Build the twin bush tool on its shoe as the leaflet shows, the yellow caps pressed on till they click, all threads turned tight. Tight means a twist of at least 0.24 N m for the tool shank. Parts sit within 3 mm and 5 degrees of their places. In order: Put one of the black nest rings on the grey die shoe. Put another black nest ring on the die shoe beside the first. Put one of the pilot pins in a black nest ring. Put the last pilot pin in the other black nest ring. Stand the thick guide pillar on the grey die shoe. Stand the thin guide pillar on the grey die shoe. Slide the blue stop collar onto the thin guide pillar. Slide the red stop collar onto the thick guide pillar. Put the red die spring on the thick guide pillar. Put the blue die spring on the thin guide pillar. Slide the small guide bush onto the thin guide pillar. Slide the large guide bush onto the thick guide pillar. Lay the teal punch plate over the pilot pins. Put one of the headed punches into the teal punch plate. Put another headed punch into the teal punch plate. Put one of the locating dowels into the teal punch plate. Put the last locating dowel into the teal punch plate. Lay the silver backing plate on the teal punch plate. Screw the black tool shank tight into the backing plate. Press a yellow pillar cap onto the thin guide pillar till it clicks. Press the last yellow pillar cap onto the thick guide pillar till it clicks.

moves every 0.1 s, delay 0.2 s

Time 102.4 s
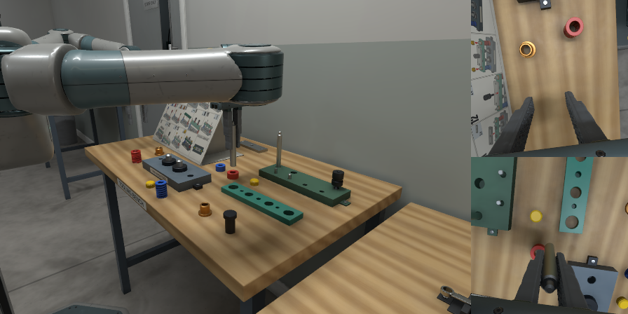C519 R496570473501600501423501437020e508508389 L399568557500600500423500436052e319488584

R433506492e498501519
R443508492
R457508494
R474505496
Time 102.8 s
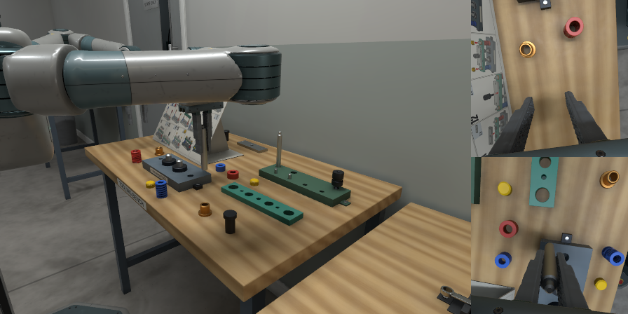C519 R473572471501600501423501437020e508508393 L399568557500600500423500436052e319488584

hold
hold
hold
hold
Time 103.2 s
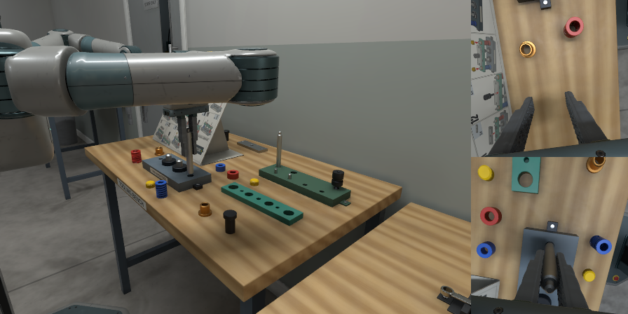C519 R464574470500600500423500437020e508509397 L399568557500600500423500436052e319488584

R499502499 Le503496501
R499505499
R499508499
R500510499
R500513499
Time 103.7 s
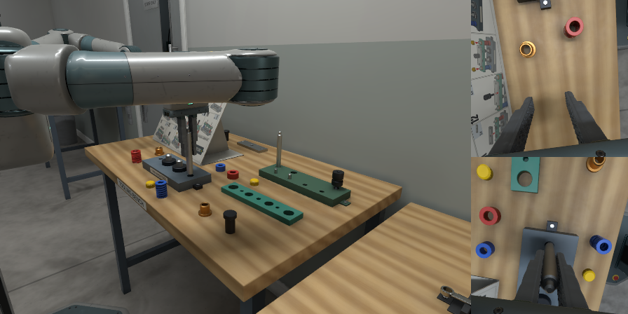C519 R464575470500600500423500437020e508509397 L399568557500600500423500436052e319487584

R500516499
R499516498
R499512498
R499506499
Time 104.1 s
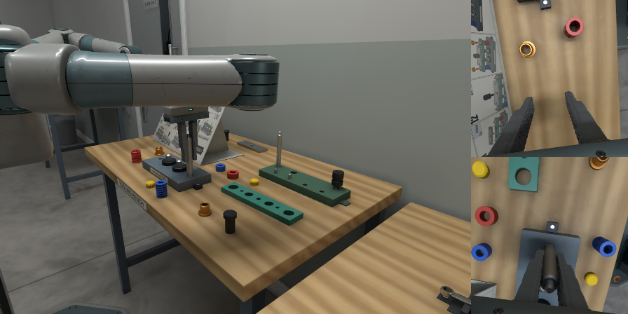C519 R464579470500600500423500437020e507513397 L399568557500600500423500436052e320487584

R499502499499499500500
hold
hold
R500500498500500500500
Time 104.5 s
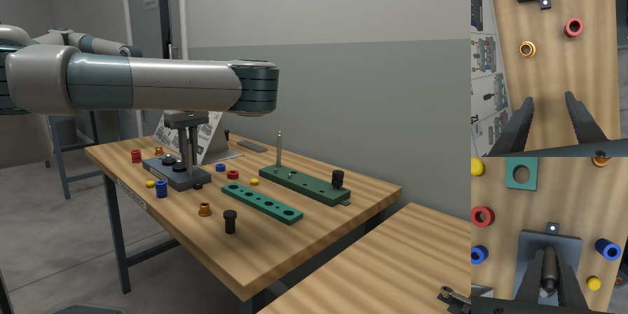C519 R464583470500600500423500437020e507515397 L399568557500600500423500436052e320487584

hold
R500498499
hold
hold
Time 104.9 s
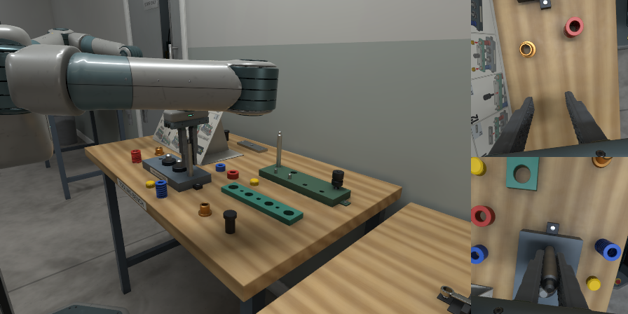C519 R464583470500600500423500436020e507515397 L399568557500600500423500436052e320487584

hold
R499499499500500500513
hold
hold
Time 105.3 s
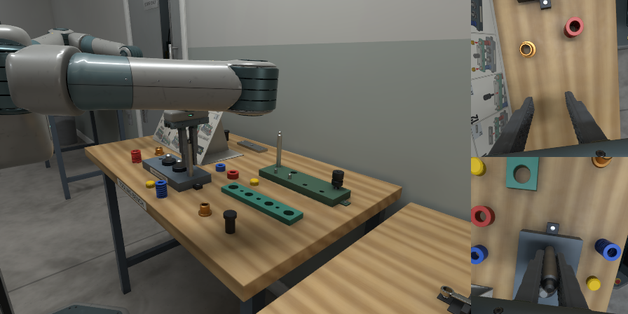C519 R464583470500600500423500436020e507515397 L399568557500600500423500436052e320487584

hold
R500496499
R500487498
R500472498
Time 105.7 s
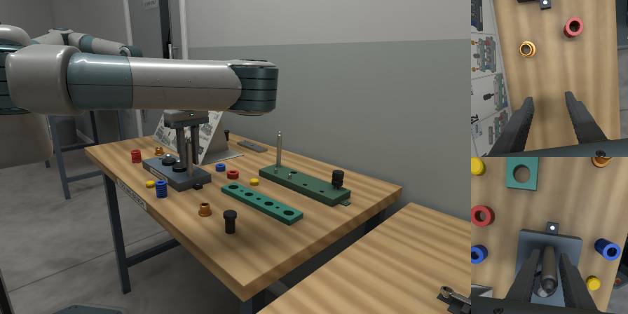C519 R464583470500600500423500436033e507515397 L399568557500600500423500436052e320487584

R500454498
R500440499
R501433500
R510438503
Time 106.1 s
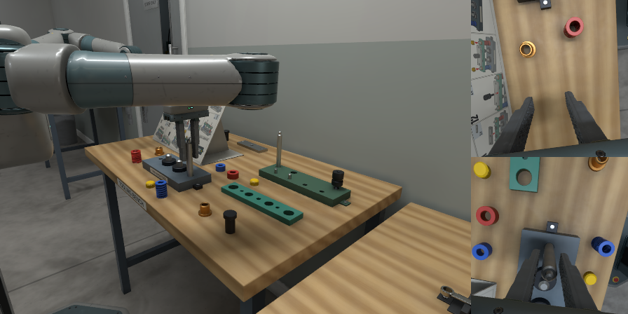C519 R464575470500600500423500436033e507510397 L399568557500600500423500436052e320487584

R529457508500500500500e498475497
R549477514
R562493517
R566500519
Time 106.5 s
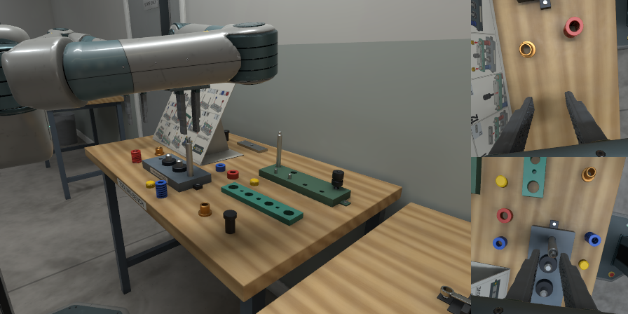C519 R468555472500600500423500436033e507498397 L399568557500600500423500436052e320487584

R566503520
R566503520
R567503520
R567503519
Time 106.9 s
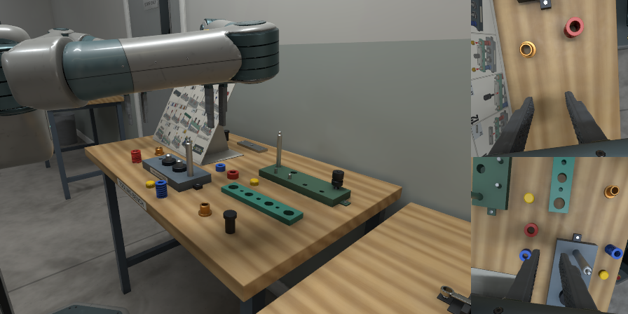C519 R489553478499600500423499436033e507499396 L399568557500600500423500436052e320487584

R567503520
R567503520
R567503521
R562503519
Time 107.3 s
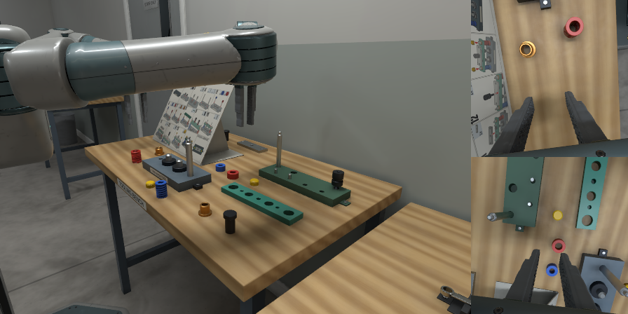C519 R511554485499600499423499436033e506500401 L399568557500600500423500436052e320487584

R552502515
R537501510
R520500505
hold
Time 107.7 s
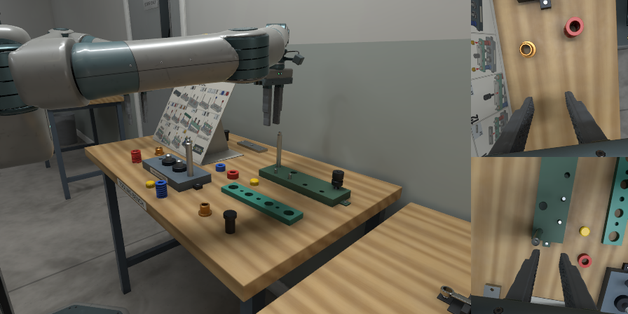C519 R532555492499600499423499436033e504500413 L399568557500600500423500436052e319487584

R502500499
hold
hold
R500505499
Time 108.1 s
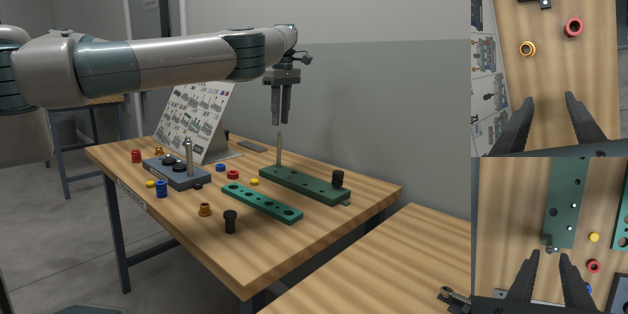C519 R537555493500600500423500436033e503499416 L399568557500600500423500437052e319487584

R500511499
R500524498
R501535498
R500545498
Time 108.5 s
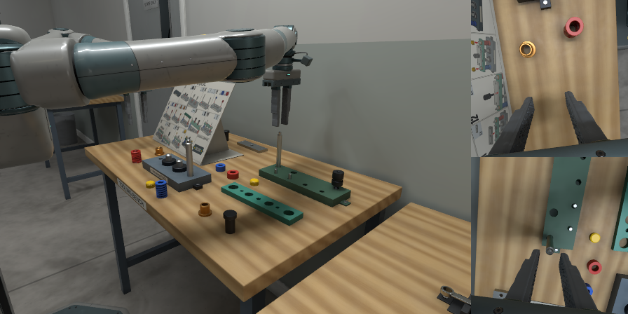C519 R538557493500600500423500436033e503500416 L399568557500600500423500436052e319487584

R500549498
R499545499
R499537499
R499526499
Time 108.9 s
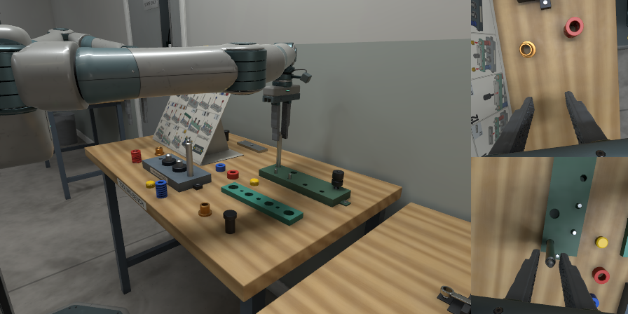C519 R538571493500600499423500436033e503508415 L399568557500600500423500436052e319487584

R500518499
R500510498
hold
hold
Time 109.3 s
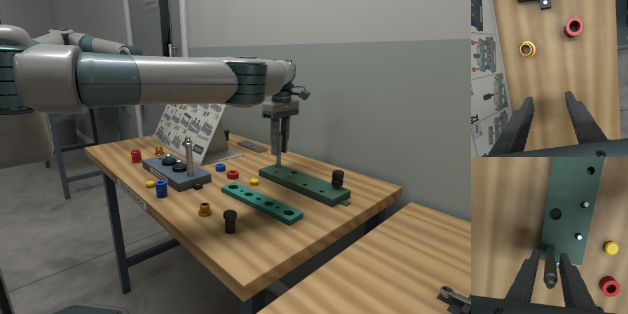C519 R538582493500600500423500436033e503513415 L399568557500600500423500436052e319487584

R499499499500500500467
hold
hold
hold
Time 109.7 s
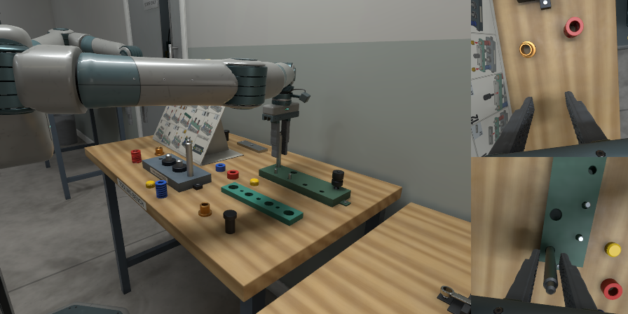C519 R538583493500600500423500436031e504514415 L399568557500600500423500436052e319487584

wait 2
R499491499
R499481499
R499465499
R495455499
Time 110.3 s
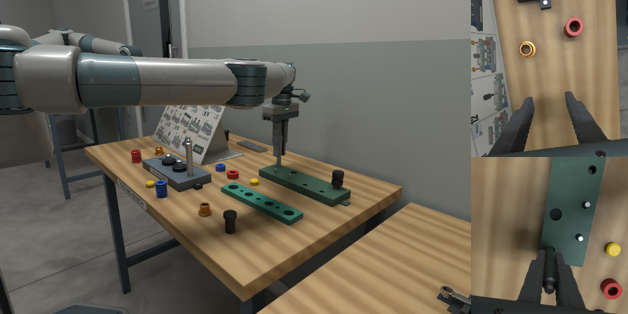C519 R538583493500600499423500436016e503514415 L399568557500600500423500436052e319487584

R478458502
R458469505
R441484508e501493496
R434493509e500495497
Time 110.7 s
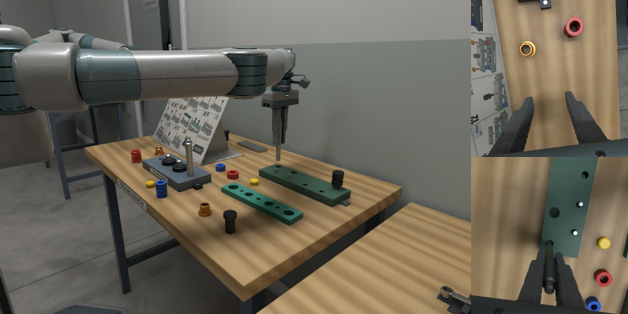C519 R536570494501600500423500436016e504508414 L399568557500600500423500436052e319487584

R432498509e499498503
R431500510
R431500510
R430500510
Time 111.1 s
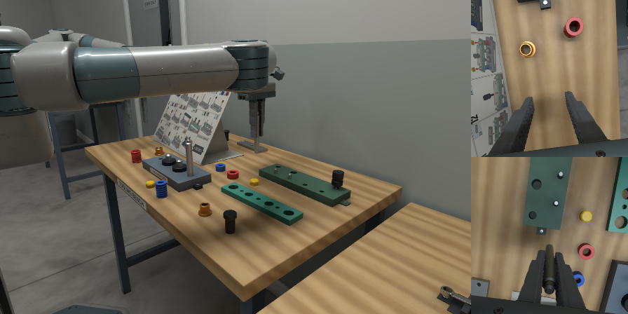C519 R516567497501600500423501436016e504505412 L399569557500600500423500436052e319488584

R430500510
R430500510
R431500509
R431500509
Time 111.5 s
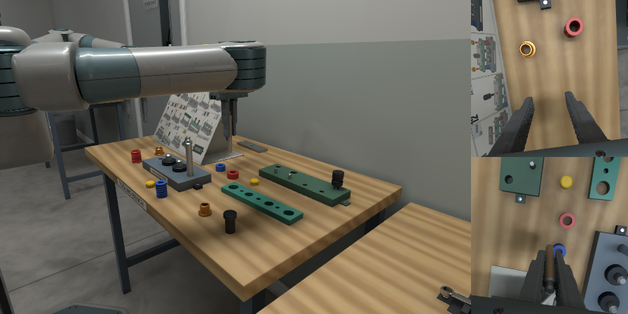C519 R493567501501600500423501436016e503505417 L399568557500600500423500436052e319487584

R432500509
R431500510
R431500510
R431500510
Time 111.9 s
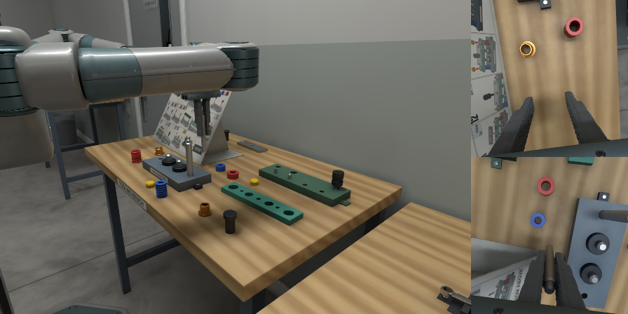C519 R470567504501600500423500436016e500506425 L399568557500600500423500436052e319487584

R433505509
R436510509
R448515507
R462516504
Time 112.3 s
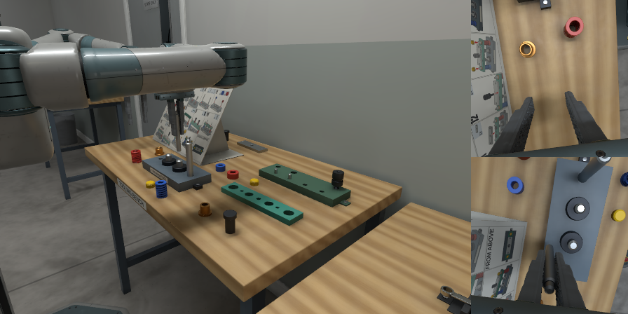C519 R446568508501600500423500436016e493506438 L399568557500600500423500436052e320487584

R479511501
hold
R498500499
R500499499
